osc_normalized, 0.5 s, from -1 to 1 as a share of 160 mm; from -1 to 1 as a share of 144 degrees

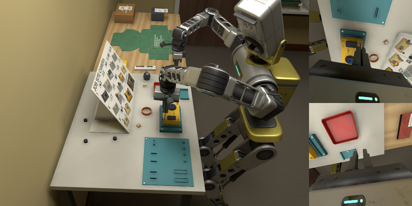R 360 -271 123, 0 0 -100, 0 -100 0, 16. L 417 69 117, 0 0 -100, 100 -10 0, 2. Base. Camera 476 947 942, 0 -75 -67, -100 -3 4

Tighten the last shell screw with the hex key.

[0.000, 0.000, 0.000, 0.000, 0.000, 0.000, 0.71, 0.000, 0.000, -0.029, 0.000, 0.002, -0.002, 1.00, 0.000, 0.000, 0.000]
